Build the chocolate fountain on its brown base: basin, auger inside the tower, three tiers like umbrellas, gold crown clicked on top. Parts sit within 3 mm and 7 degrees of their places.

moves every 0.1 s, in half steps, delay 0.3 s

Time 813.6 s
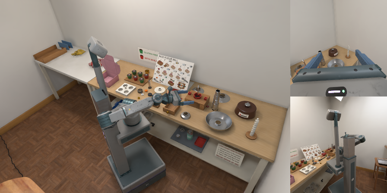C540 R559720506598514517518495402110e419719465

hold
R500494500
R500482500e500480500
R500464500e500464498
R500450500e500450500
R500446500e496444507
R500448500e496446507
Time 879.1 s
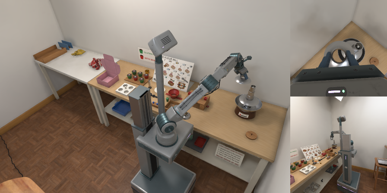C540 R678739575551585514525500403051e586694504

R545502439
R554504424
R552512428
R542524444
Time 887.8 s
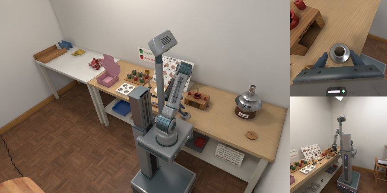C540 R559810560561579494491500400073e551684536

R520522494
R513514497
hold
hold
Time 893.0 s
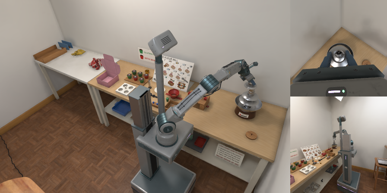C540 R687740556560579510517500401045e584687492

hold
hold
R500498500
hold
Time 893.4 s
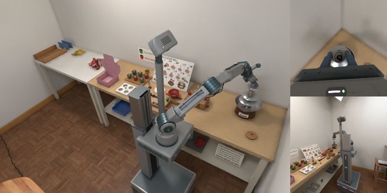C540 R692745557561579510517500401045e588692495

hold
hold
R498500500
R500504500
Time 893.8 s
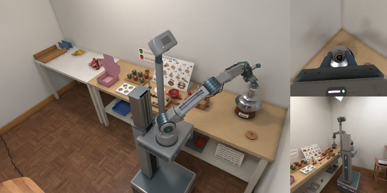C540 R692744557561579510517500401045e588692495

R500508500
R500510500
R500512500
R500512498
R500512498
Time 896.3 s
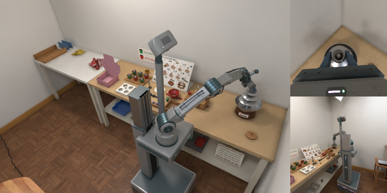C540 R692757557561579510517500401045e589694495

hold
hold
hold
hold
hold
R500500500500500500518
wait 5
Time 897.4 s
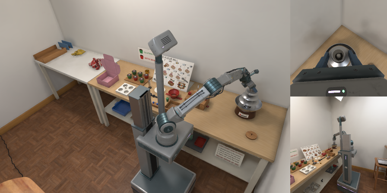C540 R692757557561579510517500401063e589694495

R488484497
R474468496
R456448494
R445444498500498502500
R440458511500494502500
R440486529499490504519
R443520551499486504500
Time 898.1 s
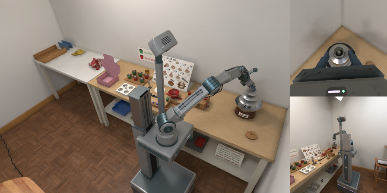C540 R688751556561579510517500401063e586689493

R443540567499484506500
R440554574497482505500
R439556576497480505500
R442554573499480506500
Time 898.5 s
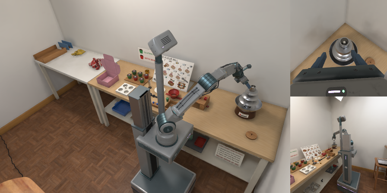C540 R676747562559580514523500403082e580682492

R445550569499482506500
R456540556499486504500
R469528538499490504500
R484514517
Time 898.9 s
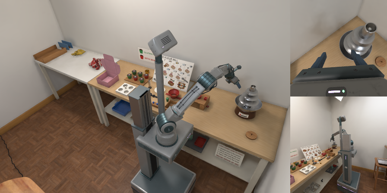C540 R664758577553582520536499407082e580684498

R495504505
hold
hold
hold
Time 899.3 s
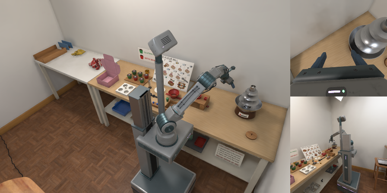C540 R657765586549584523543500410082e581686502

B497500500
B491500500
B484500500
B477500501
B471500501
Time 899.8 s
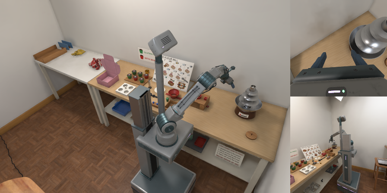C540 R657765586549584523543500410082e581686503

B465500502
B459500502
B453500502
B447500501
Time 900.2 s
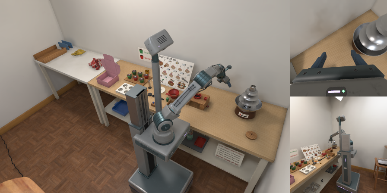C540 R650765591549584523543500410082e574687508

B442500501
B438500502
B435500502
B431500502
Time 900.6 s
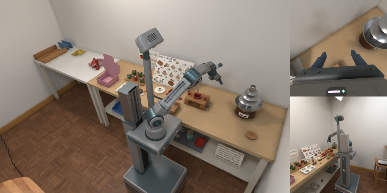C540 R635765602549584523543500410082e559686519

B428500502
B426500502
B424500502
B423500502
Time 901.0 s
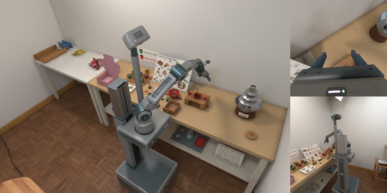C540 R613765619549584524543500410082e538686535

B422500502
B422500502
B422500502
B423500502
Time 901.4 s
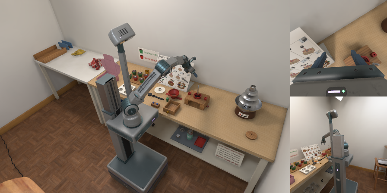C540 R587765638549584524544500410082e513686553

B425500502
B428500502
B431500502
B434500501
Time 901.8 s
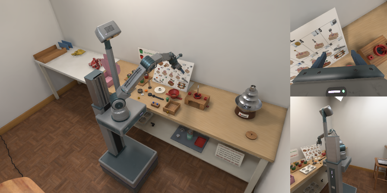C540 R561765657549584524544500410082e487686572

B438500501
B442500501
B447500501
B452500501
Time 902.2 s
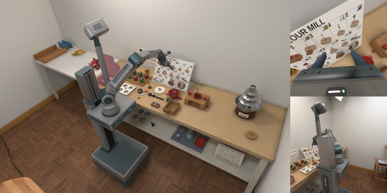C540 R537765674549584524545500411082e463686589

B458500501
B464500501
B471500501
B477500501
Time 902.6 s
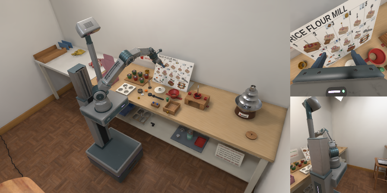C540 R518764688549584524545500411082e445686602

B483500500
B490500500
hold
hold
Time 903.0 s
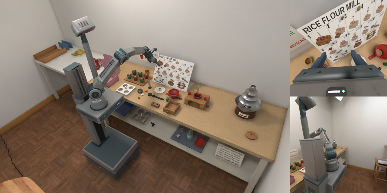C540 R508764696549584525545500411082e434686610

hold
hold
R486506517500496502500 B500500500
R471514536498490501500
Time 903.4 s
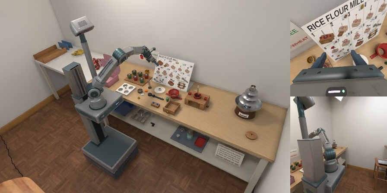C540 R506765697549584525545500411082e432686612

R451524563497482503500
R437532578497478505500
R431542585496478507500
R433550585497478505500
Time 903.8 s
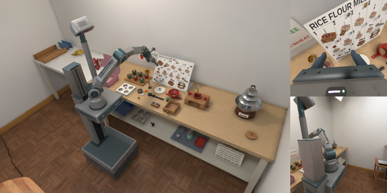C540 R503766700547584526548500412082e433688613

R436560582497478505500
R440568574497478505500
R443574571497480505500
R445578567497482503500
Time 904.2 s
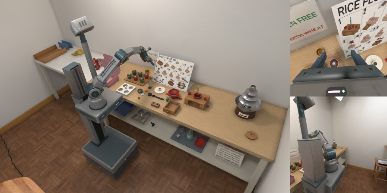C540 R490774717539587530561500421082e433694622

R457578560497486503500
R472574551498490501500
R487560538500492502500
R496548528
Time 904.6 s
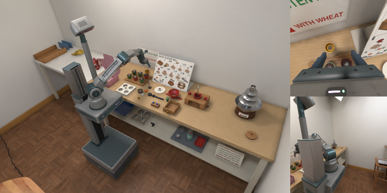C540 R478789732532589533572500430082e434705634

R503542521
R506542520500498500500
R508540518
R509534512
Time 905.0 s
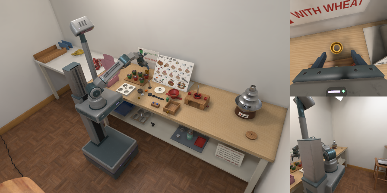C540 R475802740528590533576500435082e434717642

R506520508
hold
hold
hold
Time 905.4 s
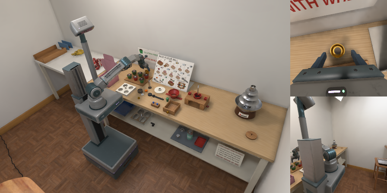C540 R476811744528590533576500435082e434725646

hold
R501512504
R504524511
R505532515
R505528513
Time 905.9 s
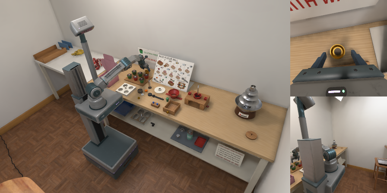C540 R476811744528590533576500435082e434726646

R502516509
hold
hold
hold
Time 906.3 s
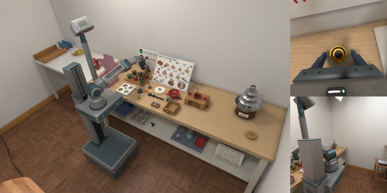C540 R477817747528590533576500435082e433732649

R500500498500500500460
R500500498500500500460
R500500500500500500460
R498500500500500500490
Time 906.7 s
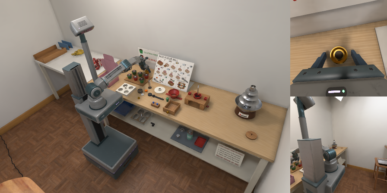C540 R477818747528590533576500435077e433733650

R498496500500500500490
R500480500500500500490
R500458498
R504430493500502500500
